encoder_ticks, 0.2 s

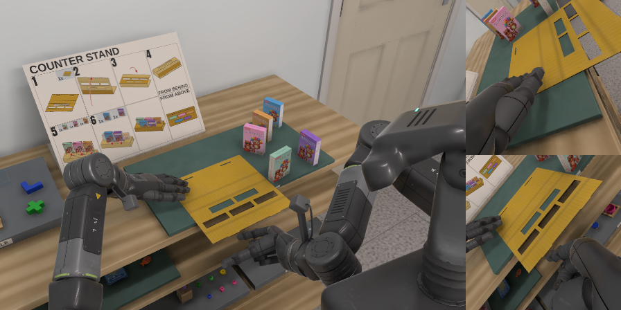R joints 107 -5 -93 128 -141 105 21, 378 159 57, 44 80 -41, 71 -59 -39, 72, tips 15 -12 123, 16 106 124, 6 43 75, -10 40 66, -21 39 60. L joints 76 49 -42 80 -83 84 136, 583 275 7, 2 -6 -100, -38 92 -7, 29, tips 55 -104 75, 26 -141 100, 4 -153 102, -18 -145 97, -39 -121 88. Torso joints 153. Base. Camera -110 377 697, 73 -32 -60, -40 -92 0
3261,1996,990,3499,439,3239,2291,72,15,-12,123,16,106,124,6,43,75,-10,40,66,-21,39,60,2916,2609,1568,2960,1100,3004,3597,29,55,-104,75,26,-141,100,4,-153,102,-18,-145,97,-39,-121,88,153,0,0,2048

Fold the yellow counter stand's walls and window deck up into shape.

3249,2007,962,3482,412,3209,2286,72,15,-12,123,16,106,124,7,43,74,-11,40,66,-21,39,60,2897,2612,1565,2961,1095,2990,3585,29,55,-104,75,26,-144,96,4,-153,101,-18,-145,97,-40,-123,86,153,0,0,2048
